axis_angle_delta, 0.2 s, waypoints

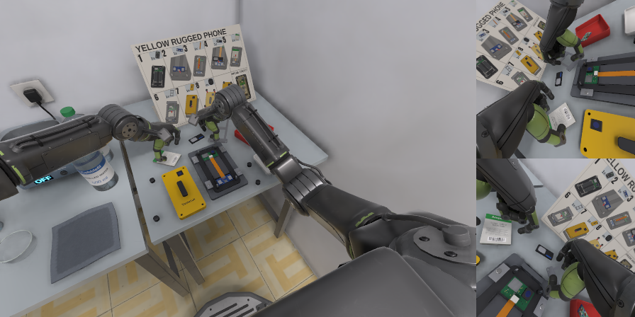R 630 -149 42, 3 1 -100, 96 27 3, 18, tips 17 23 107, 17 70 108, 6 43 74, -10 40 66, -21 39 60. L 603 -11 43, -1 -1 -100, -74 67 0, 39, tips 15 -10 115, 15 -84 116, 7 -44 74, -10 -40 66, -21 -39 59. Base. Head -23 49. Camera 96 -31 537, 60 -26 -76, -39 -92 0

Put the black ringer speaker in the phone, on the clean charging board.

right position: 3.0 2.5 -0.5; rotation: 0.03 -0.46 0.89 2.3; gripper: 1.8; thumb: 0.0 0.0 0.0; middle: 0.0 0.0 0.0; ring: 0.0 0.0 0.0; little: 0.0 0.0 0.0
left position: 0.9 1.6 -1.5; rotation: 0.11 -0.03 0.99 4.0; gripper: 3.9; thumb: 0.0 0.0 0.0; index: 0.0 0.0 0.0; middle: 0.0 0.0 0.0; ring: 0.0 -0.1 -0.1; little: 0.0 0.0 -0.1
base: 0.0 0.0 0.0
